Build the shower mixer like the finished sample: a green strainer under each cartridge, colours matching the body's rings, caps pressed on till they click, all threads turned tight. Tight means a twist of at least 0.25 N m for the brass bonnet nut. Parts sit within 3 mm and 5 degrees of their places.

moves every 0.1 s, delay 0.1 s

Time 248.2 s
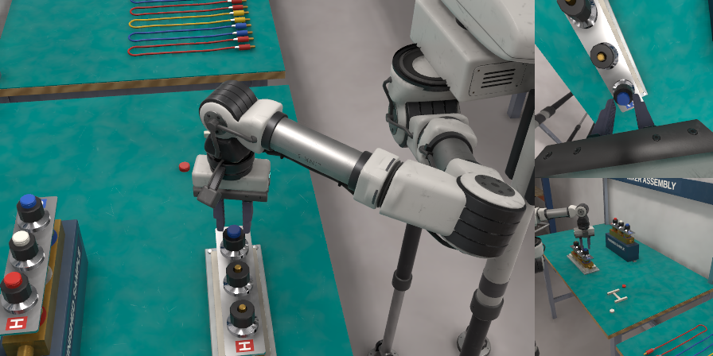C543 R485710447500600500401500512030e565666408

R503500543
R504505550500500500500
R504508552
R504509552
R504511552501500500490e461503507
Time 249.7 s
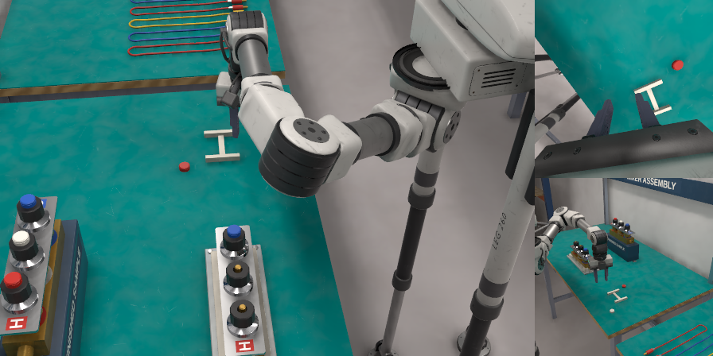C543 R491725523500600500401500513039e506661434

R504516550e461516547
R504517550
R504517547500500500500
R504515541
R502513532
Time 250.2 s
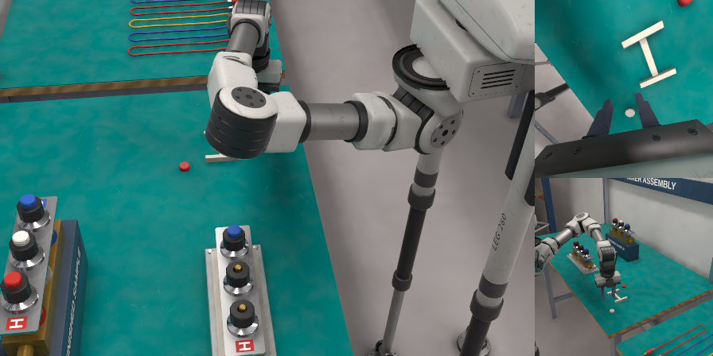C543 R493734549501600500401501513039e487666459

R501510520
R501507511
hold
hold
hold
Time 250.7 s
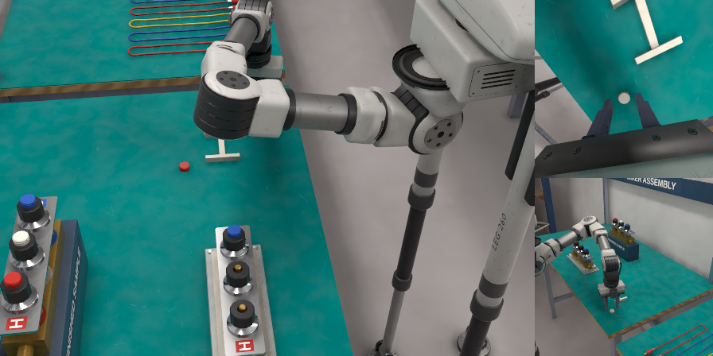C543 R493738559501600500401501513039e482668470

hold
hold
R500505501
R500510501
R500511501
R500509500
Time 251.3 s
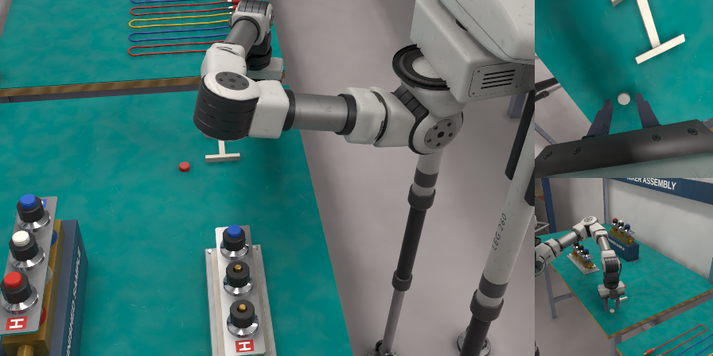C543 R493740559501600500401501513039e482669470

R500505500
hold
hold
R500500500500500500471
hold
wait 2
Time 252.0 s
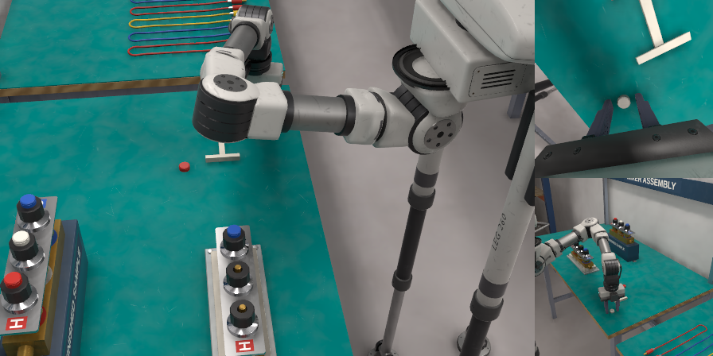C543 R493743559501600500401501513039e482670471

hold
hold
hold
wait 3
R500494498
R499487493
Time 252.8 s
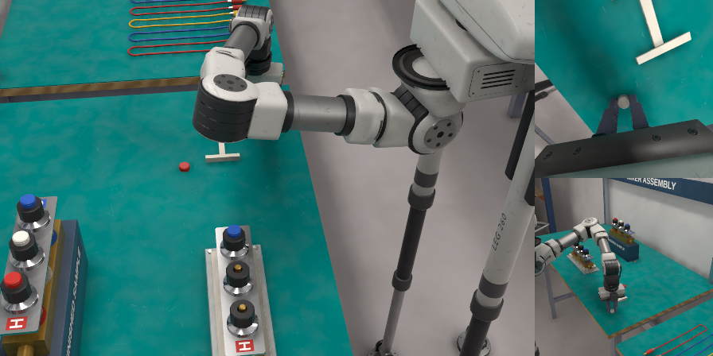C543 R493743559501600500401501513021e482670471

R499480480
R498476466
R498475456
R497476451
R497478449
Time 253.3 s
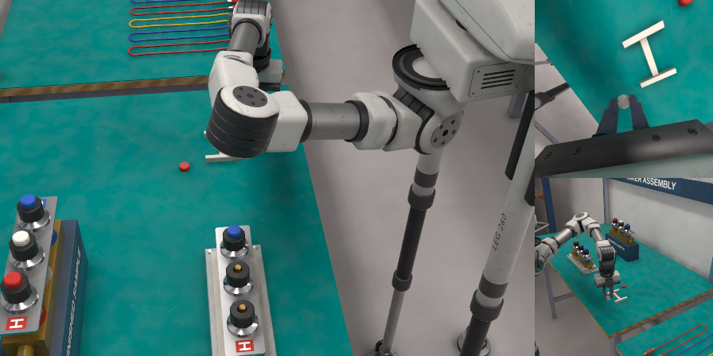C543 R493731544500600500401500513021e488665456

R497480448
R497481448
R497482447
R497483447e541511458
R497484447e543513461
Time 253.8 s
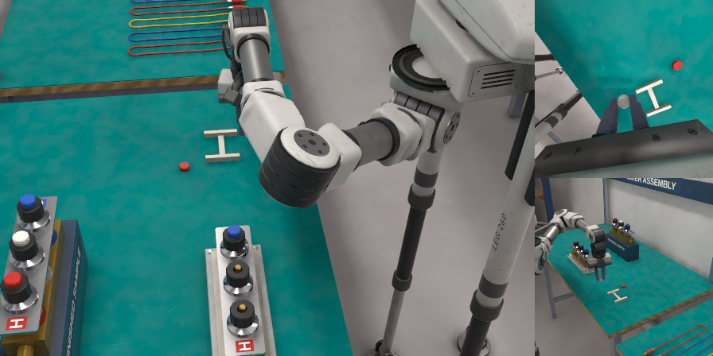C543 R491721517500600500401500513021e508665430

R497484446
R497485446
R497485446500501500500e550502476
R497486446e553494481
R497486446e553489486
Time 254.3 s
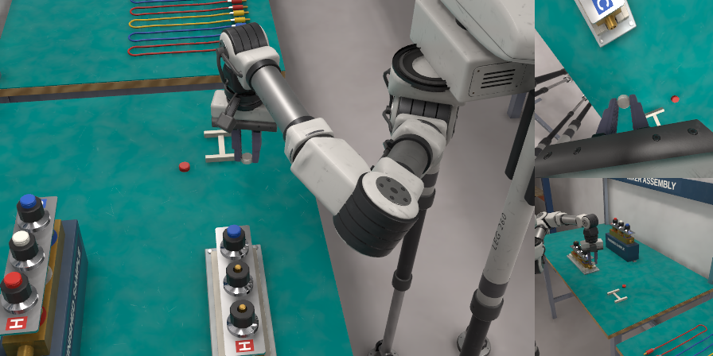C543 R490713488500600501401500514021e533670413

R497487446e549489491
R496489445e544494493
R497490445e539491498
R497490445e535494499
R497491445e527502498
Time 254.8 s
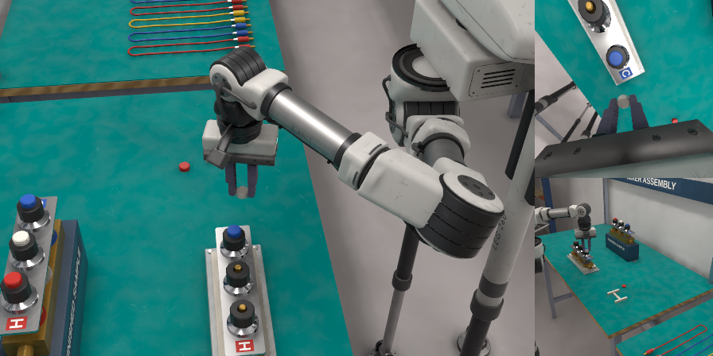C543 R488706459500600501401500514021e559666408

R497494445e525498500
R497497446499500500500e523491503
R498501452e517496502
R498506460
R498510474
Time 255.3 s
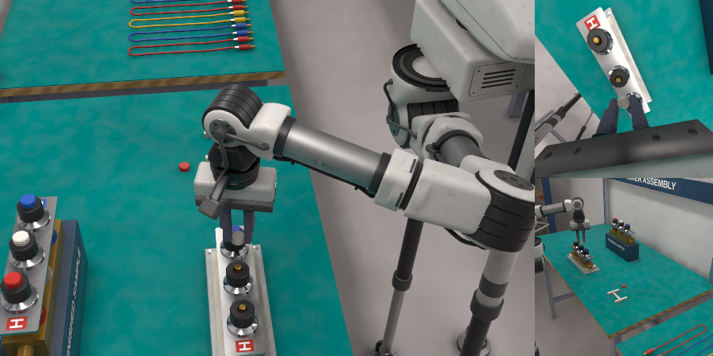C543 R487704432500600501401500514021e571665409

R499510487
R500506496
hold
hold
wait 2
R500505501500501500500
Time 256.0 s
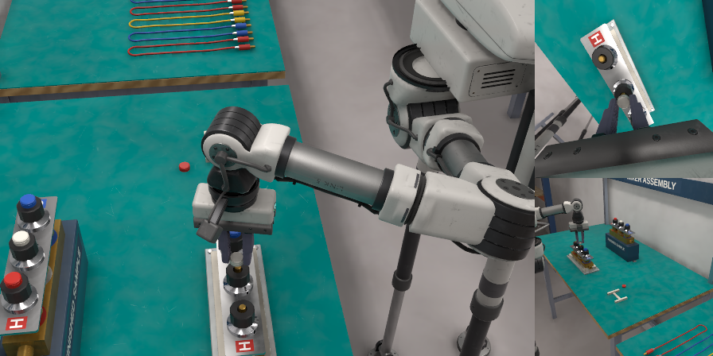C543 R486708427500600500401500514021e573668408

R500509501
R500510500500501500500
R500509499
R500508500
R500510500
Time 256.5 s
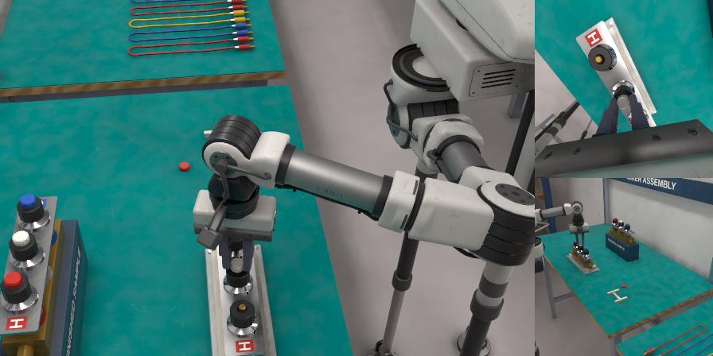C543 R486711427500600500401500515021e573669407

R499512500
R499511500
R499512500
hold
hold
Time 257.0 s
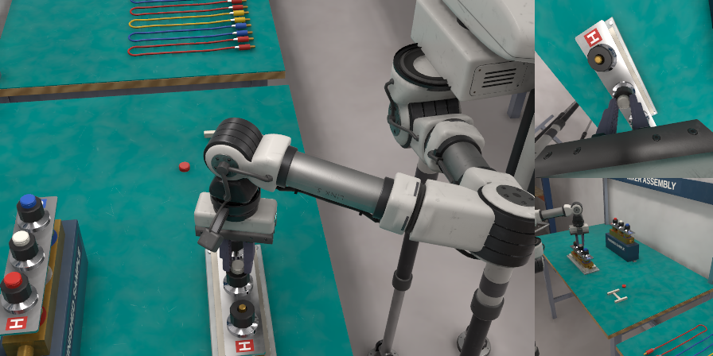C543 R487713427500600500401500515021e573670407

hold
R499504500
R499499501
R499498501
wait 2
R500500500500500500500
hold
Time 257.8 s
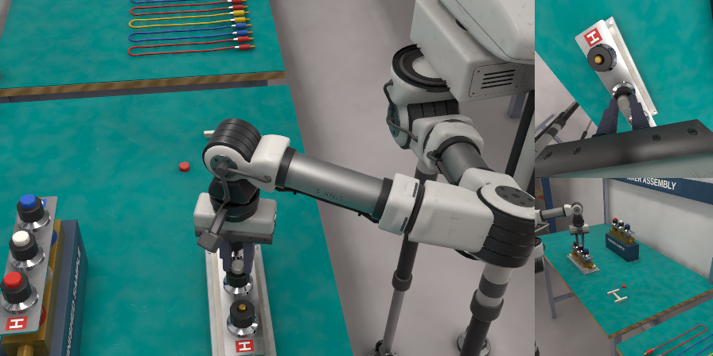C543 R487713427500600500401500515021e573670407

hold
hold
R500500500500500500510
R500500500500500500509
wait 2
R500497501
R499491501
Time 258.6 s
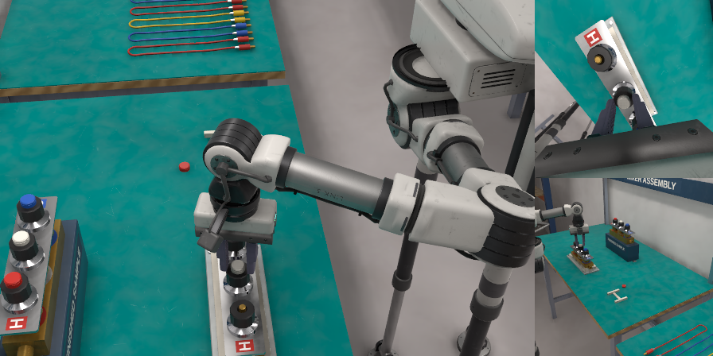C543 R487713427500600500401500515030e574670407

R497484505
R495481514
R492483526501501500510
R488490539
R485497546500502500500
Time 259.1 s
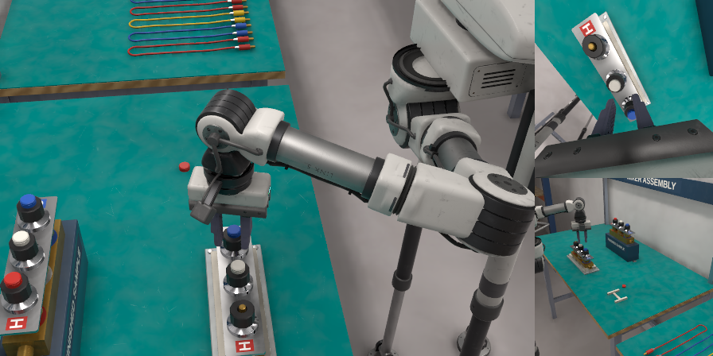C543 R484705435500600501401500516030e570666408

R484504549
R484508550500502500500
R484511550500502500500
R484513549
R485514548501502500500
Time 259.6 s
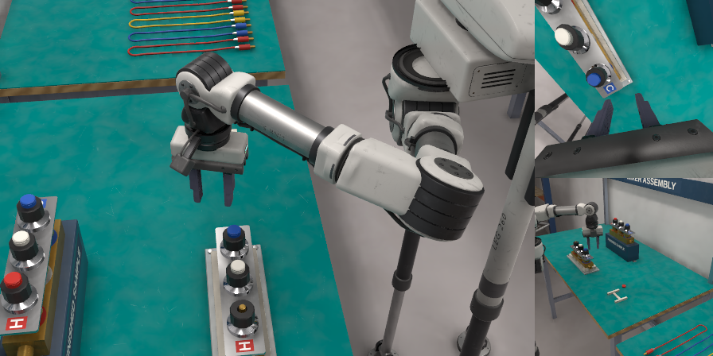C543 R476708461500600500402500519040e552661411

R485516548501502500500e462495513
R485517548501502501500e460497516
R485518548500502501500e455512514
R485519547e453519515
R485521546501502500500
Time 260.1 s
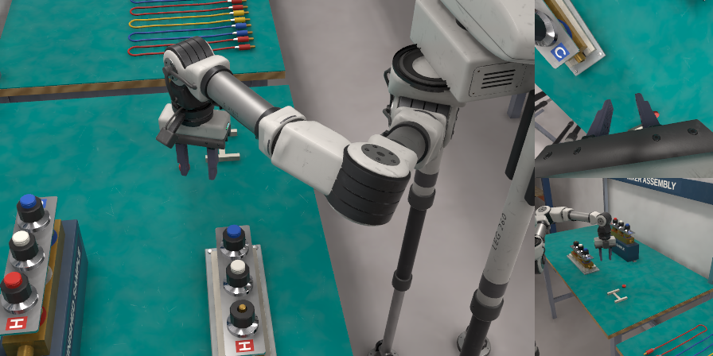C543 R468717486500600500403500523040e530661418

R486521546
R486522546500502500500
R486525544
R487526540500501501500
R490525533501501501500
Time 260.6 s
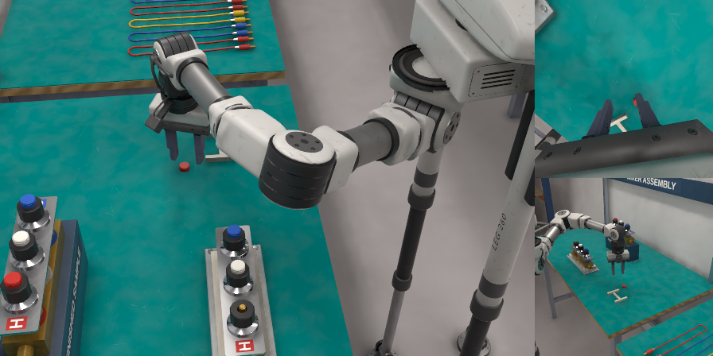C543 R460729510501600500403501525040e508666430

R492522524
R495517514500501500500
R498511507
R500505502
hold
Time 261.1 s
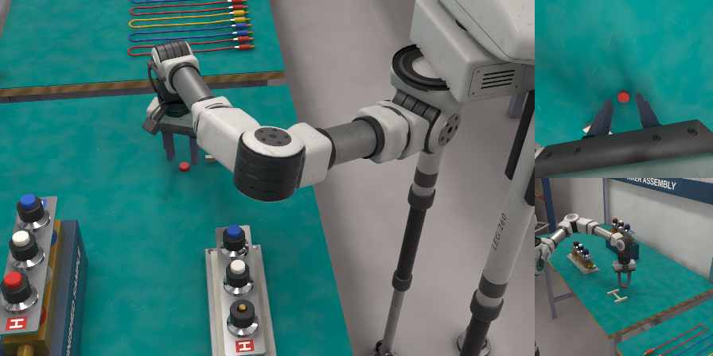C543 R457738519501600500404501526040e498671439

hold
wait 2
R500505500
R500510500
R500511500
R500509500
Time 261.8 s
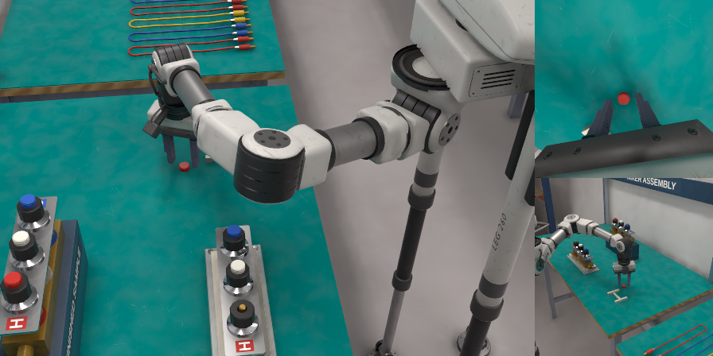C543 R457740519500600500404500526040e498672439

R500506500
hold
hold
R500500500500500500471
hold
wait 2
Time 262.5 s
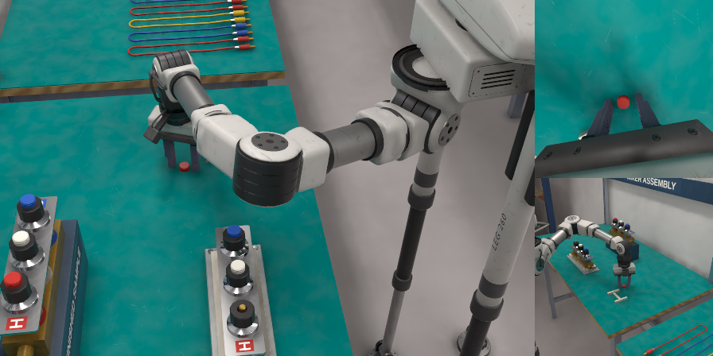C543 R457743519500600500404500526040e497673439

hold
hold
hold
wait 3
R500493499
R501485496
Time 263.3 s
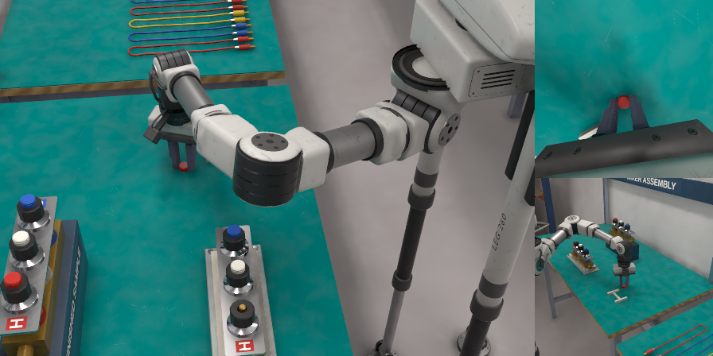C543 R457743519500600500404500526021e497673439

R504475486
R507468475
R510466464
R512469458
R513472454
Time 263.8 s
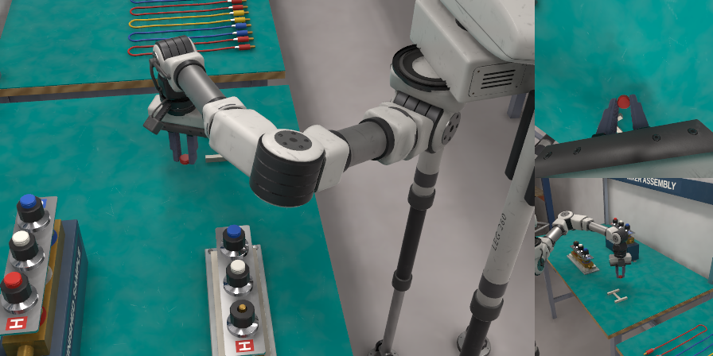C543 R460730509500600500404500526021e506667431

R513475453
R513477451500500500500
R514479451
R514480450
R514481449
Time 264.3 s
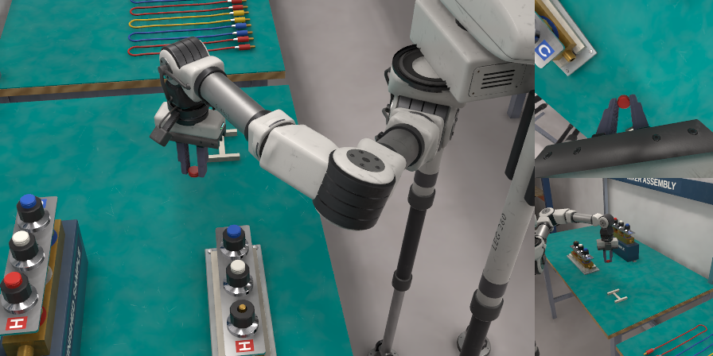C543 R467716484499600501404499527021e528664417

R514483449
R514484449
R514485449
R514487448
R514488448
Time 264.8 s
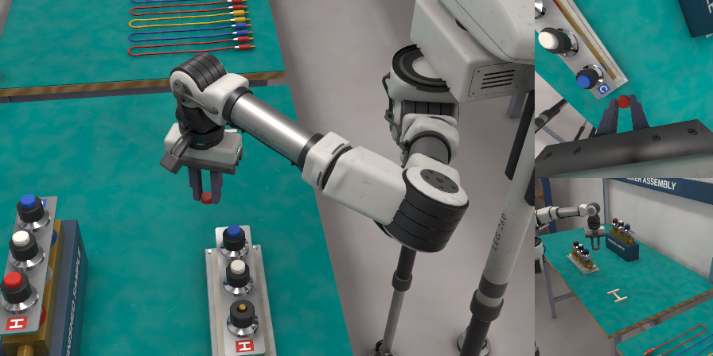C543 R474707458500600501404499527021e550666410

R515489448e535490500
R515491448e535487502
R515493447499501500500
R515497446
R514501448e523501501
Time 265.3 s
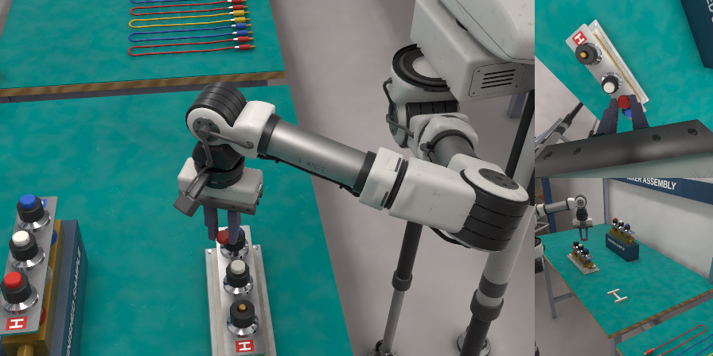C543 R482702430500600500404500527021e568665409

R512508455e520495503
R510513465e515498502
R506515479
R503513490
R500508497
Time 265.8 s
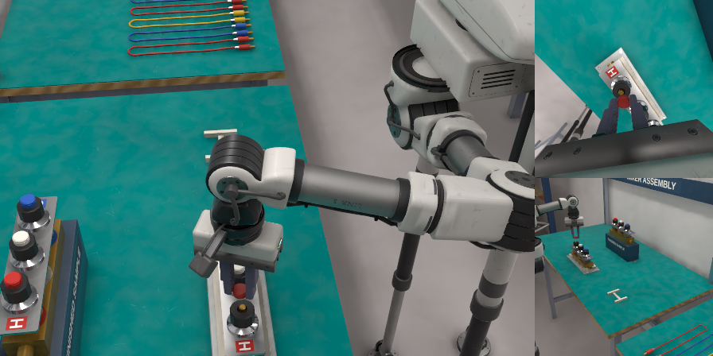C543 R488706409500600500404500528021e577666409

hold
hold
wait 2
R500504500
R500508500500501500500
R501509500
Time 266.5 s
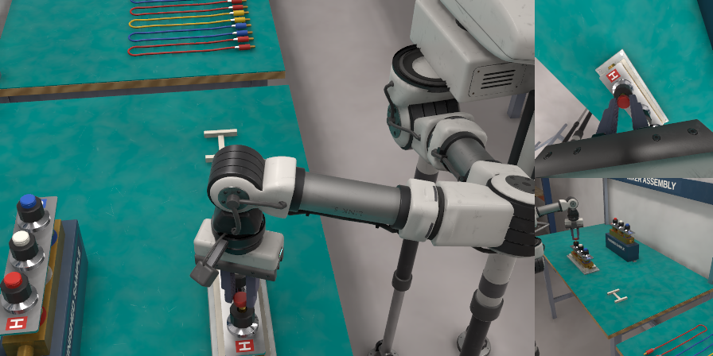C543 R488709408500600500404500528021e577667408

R501509500
R500509500
R499510500
R499512500
R499511501
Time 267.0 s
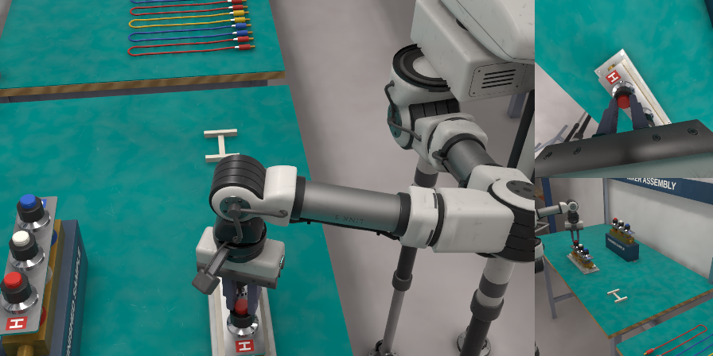C543 R488712408500600500404500528021e578669408

R499512501
hold
hold
hold
R499504500
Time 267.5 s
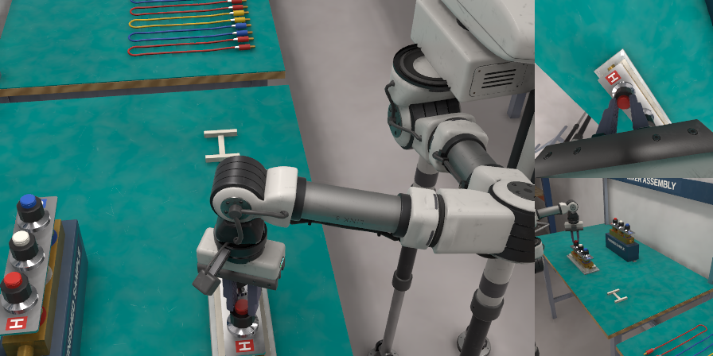C543 R488713408499600499404500528021e578669408

R499499501
R499498501
hold
hold
R500500500500500500500
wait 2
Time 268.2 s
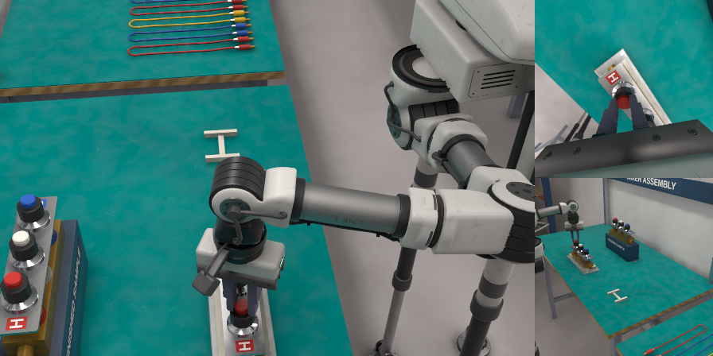C543 R488713408500600500404500529021e578669408

hold
R500500500500500500510
hold
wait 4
R500497500
R499491501
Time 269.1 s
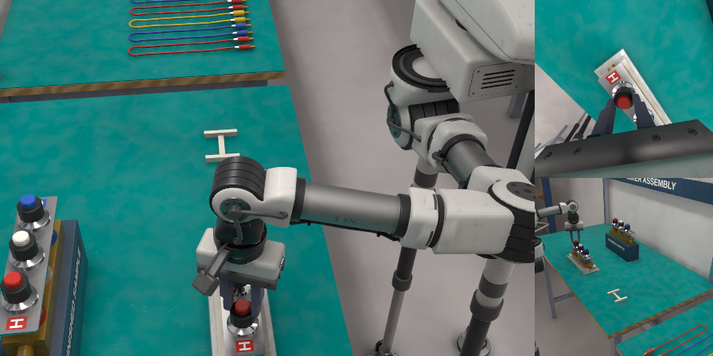C543 R489713408500600500404500529031e578669408

R500484502501500500500
R503476504
R508470508500500500529
R515467517
R521471523500501500500
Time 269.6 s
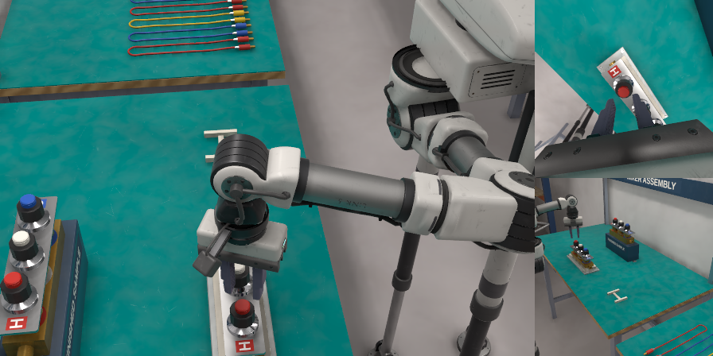C543 R490703410500600500404500528031e578664409

R522479523
R518487519
R512494513
R507498508
R504500503
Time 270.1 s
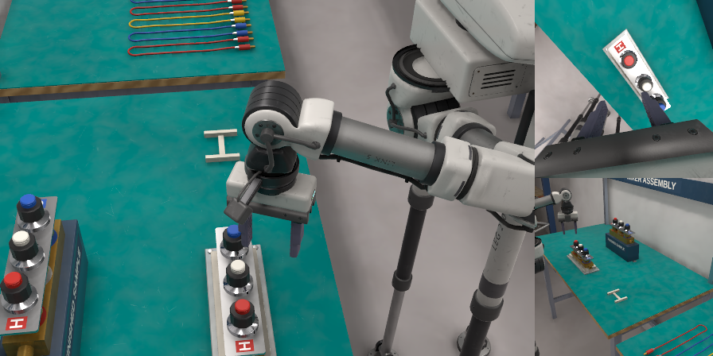C543 R499693420500600500404500529060e586660413

R501500501
hold
hold
hold
hold
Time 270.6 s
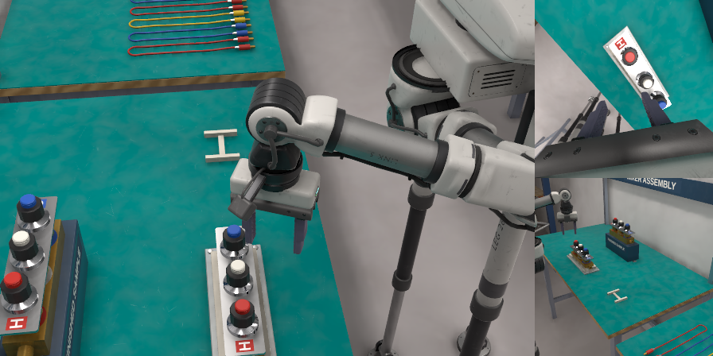C543 R500693421500600500404500529060e587660413

hold
hold
hold
hold
hold
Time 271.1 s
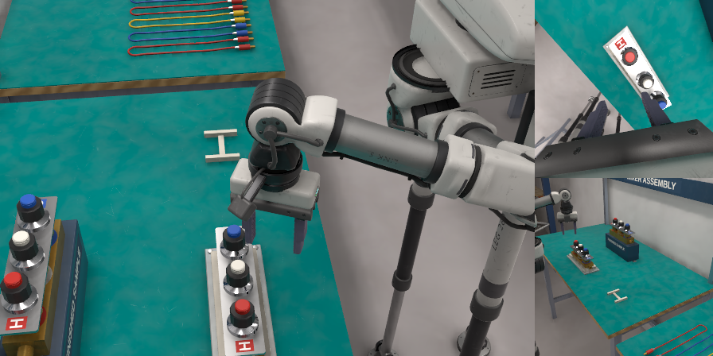C543 R500693421500600500404500529060e587660413

done
